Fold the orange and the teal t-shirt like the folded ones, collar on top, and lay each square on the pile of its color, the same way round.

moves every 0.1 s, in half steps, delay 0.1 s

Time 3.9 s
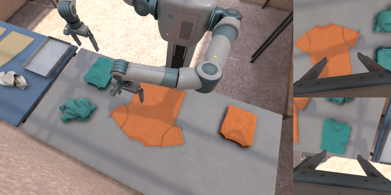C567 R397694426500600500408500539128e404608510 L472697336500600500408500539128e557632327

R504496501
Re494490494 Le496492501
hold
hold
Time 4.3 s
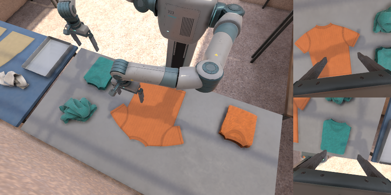C567 R397694426500600500408500539128e403606509 L472697336500600500408500539128e557630327

hold
hold
L510506527500500500492
L518516552500500500483
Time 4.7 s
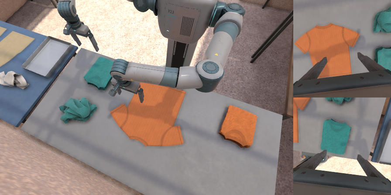C567 R397694426500600500408500539128e403606509 L472697337500600500408500538120e557630327

L525526571
L527530578500500500492
L527532577
L525532576500500500491
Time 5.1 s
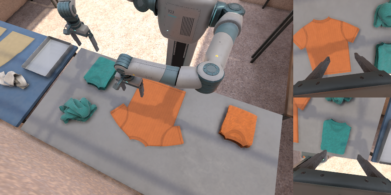C567 R397694426500600500408500539128e403606509 L476702348500600500408500539103e558632326

L524532573
L525532571502500501491e493512502
L523532569e491512503
L522532566502502501492e488514504
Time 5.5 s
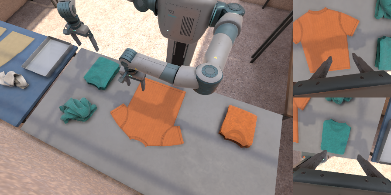C567 R397694426500600500408500539128e403606509 L479707359500600500408500538085e558634326

L521534564
L520534559500502500491
L519534557500500500500
L517534556500500500492
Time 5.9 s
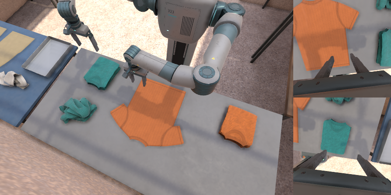C567 R397694426500600500408500539128e403606509 L482713369500600500408500539068e556637327

L516534552
L517536550500500500496
L516536546
L513536542500500500496
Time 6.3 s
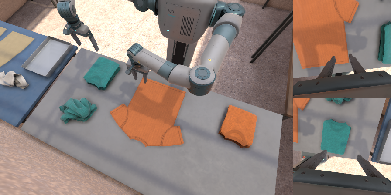C567 R397694426500600500408500539128e403606509 L484719376500600500408500539056e553641328

L513536542
L512536540500500500496
L513536538
L511536535500500500496
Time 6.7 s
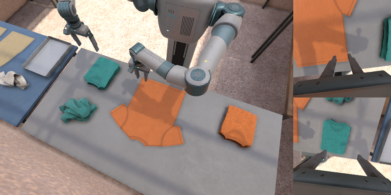C567 R397694426500600500408500539128e403606509 L486725383500600500408500539048e551645330

L511536535
L510538533502500501496
L511538531
L509538528500500500496
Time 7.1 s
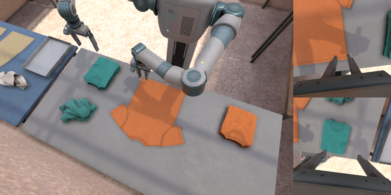C567 R397694426500600500408500539128e403606509 L487731388500600500408500539040e548649331

L508538526
L506536521
L505526516
hold
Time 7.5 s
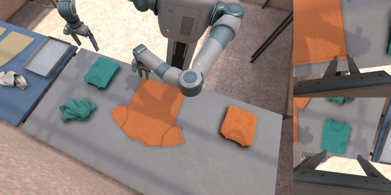C567 R397694426500600500408500539128e403606509 L488737391501600500408501539036e546653333

L503504503
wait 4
L504498501
hold
hold
L504498501
R500500500498498499500
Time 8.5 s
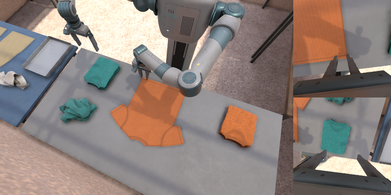C567 R397694426500600500408500539128e403606509 L488737392500600500408500539036e546654333

R499504497497496497500
R496512492496494494500e487534506
R494518487492492491500e484548505
R492526480489488490500e479564506 L502498501
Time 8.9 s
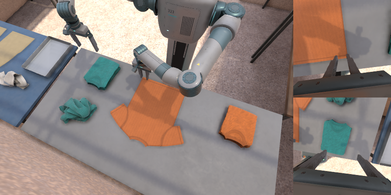C567 R397696425503600498407503536128e402609510 L488737392500600500408500539036e546654333

R490532473485484487500e478574503
R490540467484480486500e475586500
R491546457482474484500e472598495
R492552447478470482500e470608482
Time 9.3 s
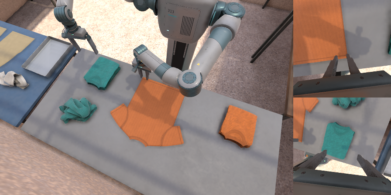C567 R395702421511599491404513526128e398621510 L488737392500600500408500539036e546654333

R496558435477466482500e470616475
R502562425474462483500e470620463
R510562413472458484500
R518564401471454486500e472622434
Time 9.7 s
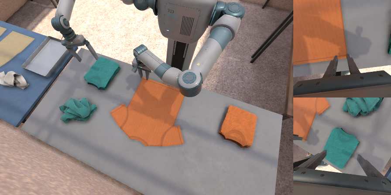C567 R394711409525595481403526504128e394639505 L488737392500600500408500539036e547654333

R527562389468452487500e477618418
R534558379468448489500e480610403
R542552368467446491500e484600389
R549546365468444496500e489590380
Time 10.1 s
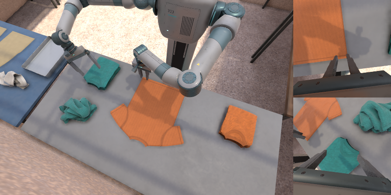C567 R398721391538589474409531473128e390657492 L488737392500600500408500539036e546654333

R557538361467444497500e494574374
R561530360468444500500e499562365
R564520363470444503500e503546364
R567512368471446505500e509536366
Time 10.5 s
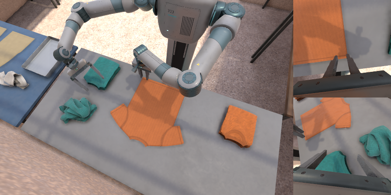C567 R407727369548584473423525441128e390668471 L488737392500600500408500539036e546654333

R566504377472448508500e513524374
R565498387474452508500e515514379
R559494398476456509500e517506386
R555490411478460509500e518502401
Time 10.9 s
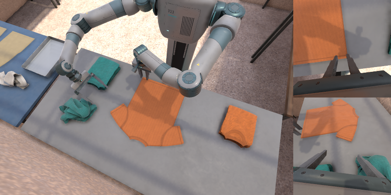C567 R417728350552582476442513419128e392671452 L488737392500600500408500539036e546654333

R547488423480466508500e518498413
R540488435485472508500e516492425
R534490450487478506500e514492439
R525490464492484506500
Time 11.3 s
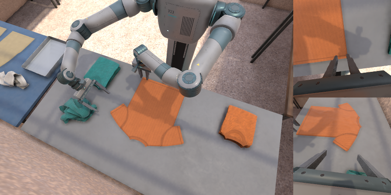C567 R424727339553582477457503410128e394670440 L488737392500600500408500539036e546654333

R515492480494490504500
hold
R505496497
hold
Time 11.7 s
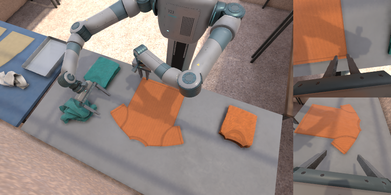C567 R425726336553582478461500408128e395669437 L488737392500600500408500539036e546654333

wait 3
R506496502
hold
hold
R503496503
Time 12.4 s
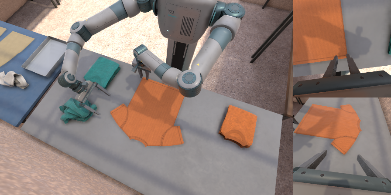C567 R426726336553582478461500408128e395669437 L488737392500600500408500539036e546654333

hold
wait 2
R519514494500500500482 L504504501
R537532485500500500465 L504512501
R551546481 L506518502
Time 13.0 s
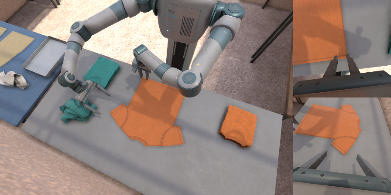C567 R427727336553582478461500408097e395670436 L488738392500600500408500539036e546654333

R553550480500500500482 L504518501
R551548481 L504518501
R546544482500500500483 L504516501e503506499
R540540486 L504516501
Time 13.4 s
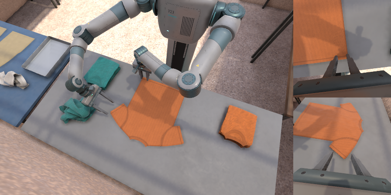C567 R435735333553582478461500408061e398675432 L488741392500600500408501539036e546656333

R535534489500500500482 L504514501
R528528491 L503514503
R522524492 L503512503
R515520494 L502510501
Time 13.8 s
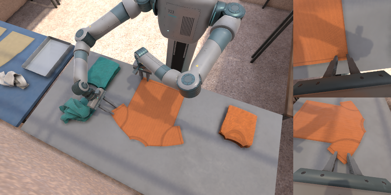C567 R440741331553582478461501408040e400678430 L489743392500600500408501539036e546657333

R509516497 L502510501
R506512500 L502508501
R506510500 L504508501
R504508499 L504506501
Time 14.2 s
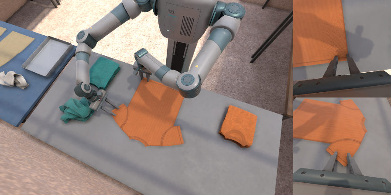C567 R441744330553582478461501408040e401679429 L489745392500600500408500539036e546658333

R504504499 L504506501
R504502501
L502502501
hold
hold
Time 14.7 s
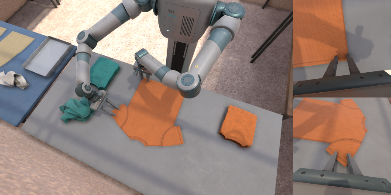C567 R441745330553582478461500408040e401680429 L489746392500600500408500539036e546659333

R504500501499500502493 L504502499500500500493
R504500501499500502490 L506502500500500500490
L509502499
R502500501500500500490 L509502499499500502493
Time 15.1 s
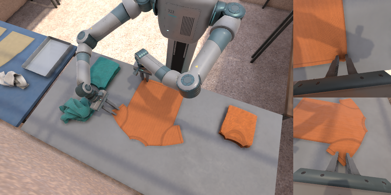C567 R441745330553582478461500408030e401680429 L489746392500600500408501539026e546659333

R502500501500500500490 L509502499
R502500501500500500496 L509502499500500500495
L509502497
R502500501500500500490 L509502497500500500495
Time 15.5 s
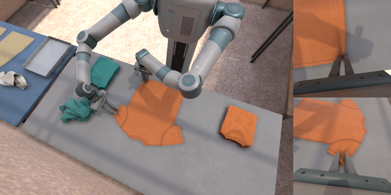C567 R441745330553582478461500408016e401680429 L490746391500600500408500539014e547659333

L511502497
R501500503500500500497 L511502497500500500497
hold
R501500503500500500495 L509502499
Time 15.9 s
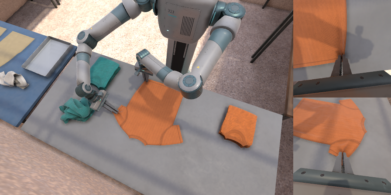C567 R441745330553582478461500408005e401680430 L491746391500600500408500539005e548659332

L509500499
L511500499
L509502499500500500490
hold
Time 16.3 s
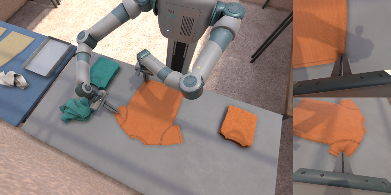C567 R441745330553582477461500408003e401680430 L492746391500600500408500539004e549659332

hold
hold
R504486501502500507500e497482491 L504498499501500503500
R506472500504500514500 L506494500504500508500
R509458499504500520500 L506490500505500510500
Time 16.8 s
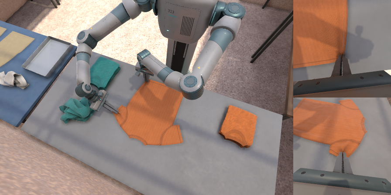C567 R441744330552582478461500408003e400678429 L492746391499600500408499539004e550659331

R513452498506500521500 L506486500504500512500
R516450495506500521500 L506486502504500512500
R519452494506500521500 L506486500504500512500
R523454493505500523500 L506486500506500513500
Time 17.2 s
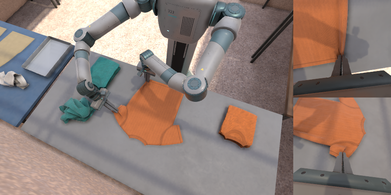C567 R443737329542588480461498408003e400672426 L493744390493600503408493539004e555659328

R528454491505500523500 L506486500506500513500
R532454487503500522500 L509486499506500513500
R536458487504500520500 L509486499504500512500
R539460485504500520500 L511486497504500512500
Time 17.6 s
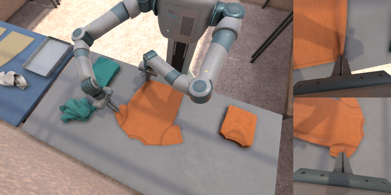C567 R447730327532593482461495408003e401666420 L493742390487599506409486538004e560660326

R541462484506500521500 L509488499504500512500
R544466483506500521500 L511488497504500512500
R548468482506500521500 L511488497506500513500
R548470482505500523500 L511488497506500513500
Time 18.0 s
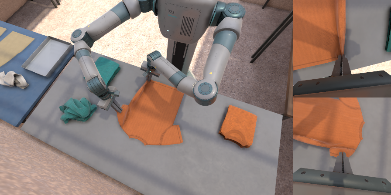C567 R453725325521597485462494408003e405662411 L495740389481598508410479538004e566661323

R551474481505500523500e541468434 L513490498506502513500
R553476480503500522500 L514490496504502512500
R556480478503500522500 L513492498504500512500e542504487
R556484478504500520500 L514492496504500512500
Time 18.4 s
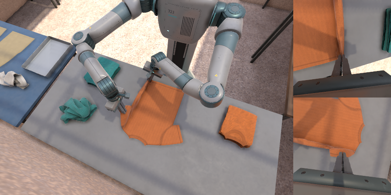C567 R461721321509599487463491408003e411657401 L496739389474596511412472538004e573662321

R556488478504500520500 L513494498504500512500
R556492478506500521500 L514494496504500512500
R558494479505500523500 L514494496504500512500
R556498478505500523500 L514496496506500513500
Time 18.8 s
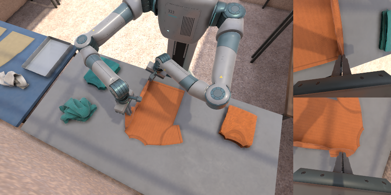C567 R470719318498599490464490407003e421654391 L498738388468594513414465537004e579663320

R556502478503500522500 L514496496506500513500
R554506478503500522500 L514498496506500513500
R551508481504500520500 L511498497504500512500
R538506487
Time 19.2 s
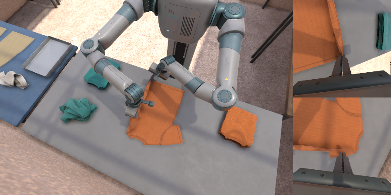C567 R478720314486599492465488407003e432653382 L500738387462591516416459536004e587666319

R522502492501500509500
L501498503
hold
hold
